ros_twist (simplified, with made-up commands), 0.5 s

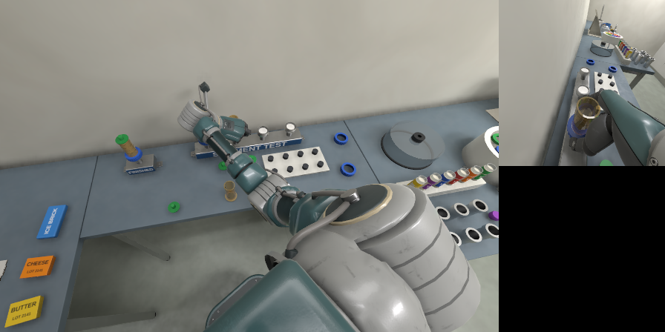R 562 -338 95, 33 -26 -91, -65 -76 -1, 46, tips 14 12 124, 24 72 125, 7 74 125, -10 41 58, -21 41 53. Base. Head -38 58. Camera 109 -45 709, 42 -33 -85, -62 -78 0

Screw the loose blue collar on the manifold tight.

twist: {linear: {x: -0.001, y: -0.001, z: 0.001}, angular: {x: 0.00, y: 0.00, z: -0.15}}
gripper: {position: 0.031}
thumb: {thumb_x: 0.000, thumb_y: -0.004, thumb_z: 0.002}
index: {index_x: 0.001, index_y: 0.004, index_z: 0.002}
middle: {middle_x: 0.001, middle_y: 0.003, middle_z: 0.000}
ring: {ring_x: -0.002, ring_y: 0.002, ring_z: -0.003}
little: {little_x: -0.001, little_y: 0.002, little_z: -0.004}
cmd_vel: {linear: {x: 0.000, y: 0.000}, angular: {z: 0.002}}
head: {pan: 0.00, tilt: 0.00}
